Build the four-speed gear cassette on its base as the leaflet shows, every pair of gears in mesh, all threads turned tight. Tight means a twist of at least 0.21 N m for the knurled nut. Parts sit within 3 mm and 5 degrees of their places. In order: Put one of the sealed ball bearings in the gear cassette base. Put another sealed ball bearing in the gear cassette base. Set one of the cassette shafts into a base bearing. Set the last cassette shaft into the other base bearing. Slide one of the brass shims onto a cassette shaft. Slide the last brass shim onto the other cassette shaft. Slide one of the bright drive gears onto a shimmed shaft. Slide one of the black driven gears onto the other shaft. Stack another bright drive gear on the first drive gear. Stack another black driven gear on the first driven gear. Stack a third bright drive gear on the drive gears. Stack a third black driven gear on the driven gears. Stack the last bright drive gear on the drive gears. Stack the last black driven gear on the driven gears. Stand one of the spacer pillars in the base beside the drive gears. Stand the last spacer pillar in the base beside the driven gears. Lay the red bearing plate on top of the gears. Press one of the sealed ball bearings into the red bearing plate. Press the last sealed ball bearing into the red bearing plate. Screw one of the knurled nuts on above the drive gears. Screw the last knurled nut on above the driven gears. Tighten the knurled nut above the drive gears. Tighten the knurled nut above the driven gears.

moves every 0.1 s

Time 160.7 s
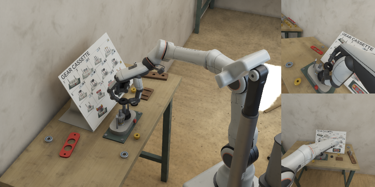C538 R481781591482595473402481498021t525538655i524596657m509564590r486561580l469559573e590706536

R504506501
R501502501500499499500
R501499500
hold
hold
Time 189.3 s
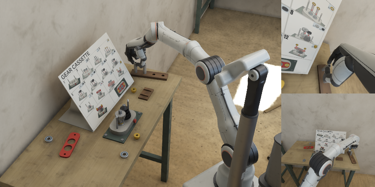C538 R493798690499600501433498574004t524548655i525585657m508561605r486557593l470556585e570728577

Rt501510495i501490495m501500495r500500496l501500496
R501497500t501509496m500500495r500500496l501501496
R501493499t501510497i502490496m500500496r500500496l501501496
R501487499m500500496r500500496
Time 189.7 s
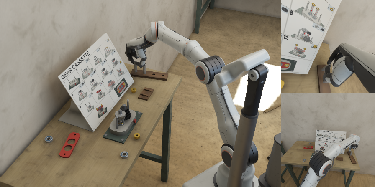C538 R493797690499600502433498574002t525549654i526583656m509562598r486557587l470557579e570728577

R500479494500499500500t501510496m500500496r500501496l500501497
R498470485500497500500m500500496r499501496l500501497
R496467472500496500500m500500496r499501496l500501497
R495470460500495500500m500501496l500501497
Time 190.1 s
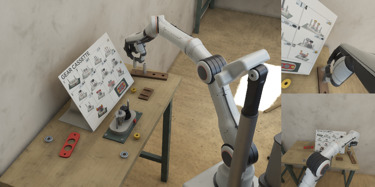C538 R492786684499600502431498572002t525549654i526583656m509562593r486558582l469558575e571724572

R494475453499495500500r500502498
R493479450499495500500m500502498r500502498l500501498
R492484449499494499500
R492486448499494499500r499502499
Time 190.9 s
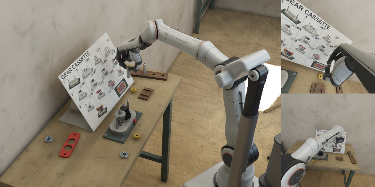C538 R485773643498600502421497561003t525549654i526583656m509564589r485561579l469559572e583709544

R493492447498494500500
R492492447499494499500
R492493447499495499500
R492494446498495500500
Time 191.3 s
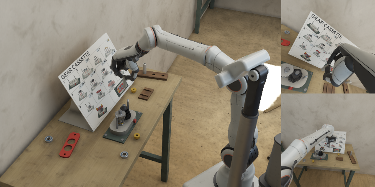C538 R481769616499600502415498553003t525549654i526583656m509564589r485561579l469559572e590706533

R493495447498494500500
R492496446499494500500
R492497447499494500500
R492499446499494500500
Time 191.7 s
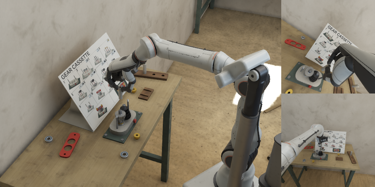C538 R477767593498600502411498546003t525549654i526583656m509564589r485561579l469559572e597705526

R493502451498495500500
R494505458498496500500
R496507471499497500500
R499510486499498500500
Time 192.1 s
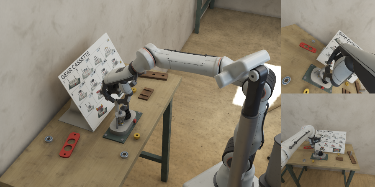C538 R474769576499600501409498541003t525549654i526583656m509564589r485561579l469559572e602706524

R500508496
hold
hold
hold
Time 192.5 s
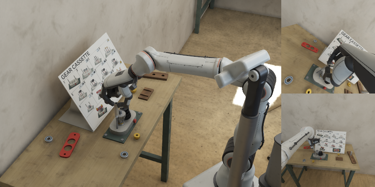C538 R474772574499600500408499539003t525549654i526583656m509564589r485561579l469559572e602706524

hold
hold
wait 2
R501503502500500501500
R501506503500500502500
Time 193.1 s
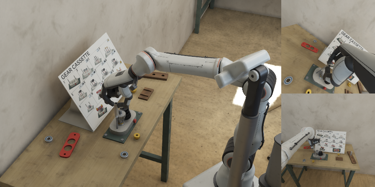C538 R474772574498600500408498539003t525549654i526583656m509564589r485561579l469559572e602706524

R501508502
R501510501
R501516500
R501522500
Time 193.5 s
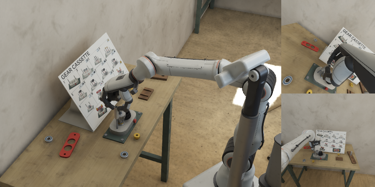C538 R474779575497600500408497539003t525549654i526583656m509564589r485561579l469559572e602706524

R501526500
R501526500
R501525501
R501521501
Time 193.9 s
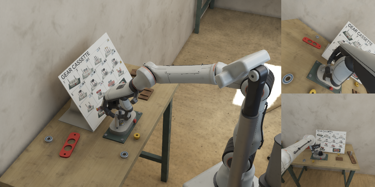C538 R474790574497600500408497539003t525549654i526582656m509564589r485561579l469559572e601705524

R502514501
R502507501
R501503501
hold
hold
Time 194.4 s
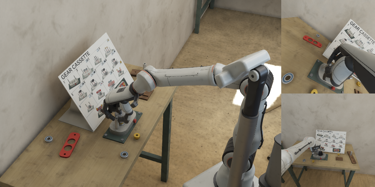C538 R474793574497600500408497539003t525549654i526582656m509564589r485561579l469559572e600705525

hold
Rt502510496
hold
hold
Rt501505498i501495497
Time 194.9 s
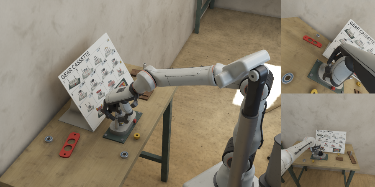C538 R474793574497600500408497539003t525549654i526582656m509564589r485561579l469559572e600705525

R501499501t499500500i500499500
Rt500499500i500501500
R501497501t500498500i500502500
R502492501t500498500i500502500
R502486502t500498500i500502500
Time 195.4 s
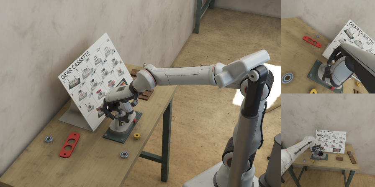C538 R474791575497600500408497539007t525546654i526585656m509564589r485561579l469559572e600705525

R503479509t499496500i499505500m500498506r500497504l501498504
R506477518499500500500t499497500m500499508r501496505l500498504
R510481532m500500508r500498508l501497508
R513487545m500500508r500499505l501499505
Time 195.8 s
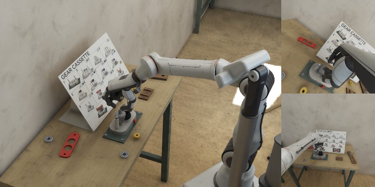C538 R476783583497600500408497539012t525543654i525590656m509563597r486557585l469557577e600705525

R514492550499500500500m500499507r500500503l501500504
R514495551m500499505r500500503l501500502
R515497552r500500503l500500502
R515499552500500500500m500500502r500500503l500500503
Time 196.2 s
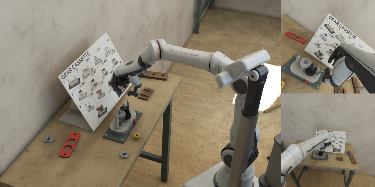C538 R483781608497600498408498539012t524543654i525590657m509562604r486557591l469556582e594706530

R515500550r500500503
R515501551500501500500l501499502
R515501552
R514503551500500501500r500500501
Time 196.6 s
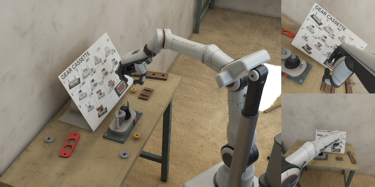C538 R489782630496600496408498539012t524543654i525590657m509562606r486557593l470555585e587707540

R515503551
R515504550
R515504550500501500500
R514505549
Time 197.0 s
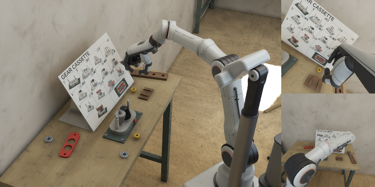C538 R495784650496600495408498539012t524543654i525590657m509562606r486557594l470555585e581712555

R514506550500500500500
R514507550
R515509550
R514509547500501501500
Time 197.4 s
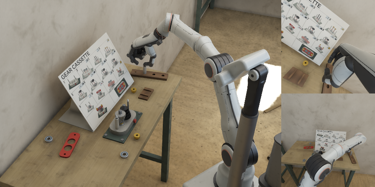C538 R502788675496600494408499539012t524543654i525590657m509562606r486557594l470555585e577722573

R512510542
R510512533
R506511518
R502509506501500500500
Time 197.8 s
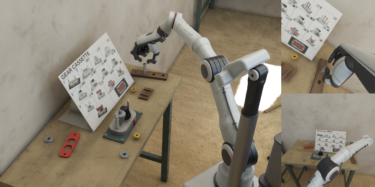C538 R505793687496600493408498540012t524543654i525590657m509562606r486557594l470555585e576733586

R500504500
hold
R500499499
hold
hold
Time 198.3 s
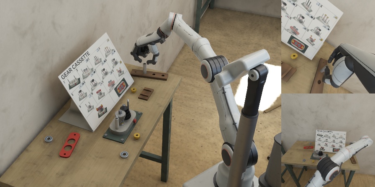C538 R505794687496600494408498539012t524543654i525590657m509562606r486557594l470555585e576733586

hold
hold
hold
hold
hold
R500499498
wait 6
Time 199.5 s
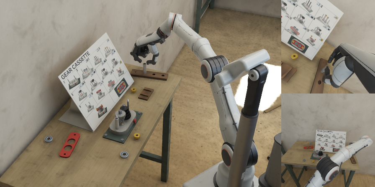C538 R505794687496600494408498539012t524543654i525590657m509562606r486557594l470555585e576732585

R501502500
R502506500
R502509499
R502508499
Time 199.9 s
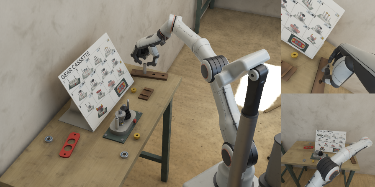C538 R505797687496600494408498539012t524543654i525590657m509562606r486557594l470555585e576732585

R501504499
hold
hold
R501500499t500503501i500497500
Rt500505500i500495500
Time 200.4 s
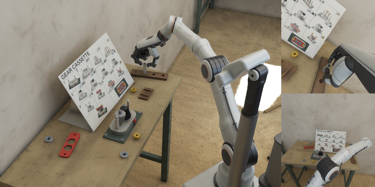C538 R505798687496600494408498539011t524544654i525590657m509562606r486557594l470555585e576732585

Rt500504500i500495500
R500499500t500503500i501495500
Rt500502500i501495500
Rt500498500i500499500
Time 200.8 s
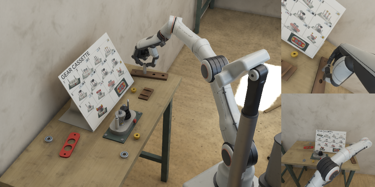C538 R505798687496600494408498539004t524547655i526584657m509562606r486557594l470555585e576732585

Rt500502499i500497498m500500498r500500498l500500498
Rt501507497i501493496m500499495r500500496l501500496
R501498499t501511495i502490495r500500496
R501495499m500500495r500500496l501501496
R501490499t501511496i502490496m500500495r500500496l501501496
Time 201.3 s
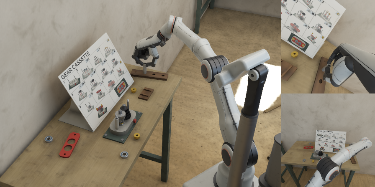C538 R505798687496600494408498539002t524549654i526582656m509561601r486557590l470555581e576732585

R500485497m500500496r500501496
R498477490m500500496r500501496l500501497
R496471481i501490495m500500496r500501496l500501497
R494470469m500500496r499501496l500501497
